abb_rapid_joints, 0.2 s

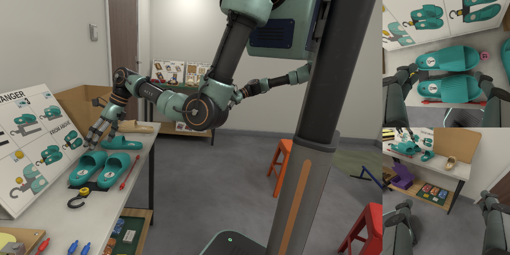R joints -33 47 106 110 -34 -8, 397 -277 144, 57 66 -49, 81 -56 20, 126, tips 0 -75 146, 12 74 147, -12 74 147. L joints 6 9 97 -12 -90 112, 497 366 106, 21 35 -91, 43 -87 -23, 109, tips 0 64 146, 12 -62 146, -12 -62 147. Torso joints 804. Base. Camera -148 756 430, 53 -78 -34, -81 -59 7
T_ROB_R: MoveAbsJ [-32.7,47.2,106.1,110.1,-33.6,-7.9], vmax, fine, tool0;
T_ROB_R: g_MoveTo 126.1;
T_ROB_R: Set_thumb [0.0,-74.9,145.6];
T_ROB_R: Set_index [11.5,73.7,146.7];
T_ROB_R: Set_middle [-11.5,73.7,146.7];
T_ROB_L: MoveAbsJ [5.7,8.8,97.0,-11.6,-89.7,112.5], vmax, fine, tool0;
T_ROB_L: g_MoveTo 109.0;
T_ROB_L: Set_thumb [0.0,63.8,146.0];
T_ROB_L: Set_index [11.5,-62.3,146.5];
T_ROB_L: Set_middle [-11.5,-62.2,146.6];
Set_torso [803.5];
Set_base [0.0,0.0,0.0];

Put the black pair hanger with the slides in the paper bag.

T_ROB_R: Set_index [11.5,73.6,146.8];
T_ROB_R: Set_middle [-11.5,73.6,146.8];
T_ROB_L: MoveAbsJ [7.7,5.5,94.5,-16.9,-89.2,117.6], vmax, fine, tool0;
T_ROB_L: g_MoveTo 109.3;
T_ROB_L: Set_index [11.5,-62.7,146.4];
T_ROB_L: Set_middle [-11.5,-62.5,146.5];
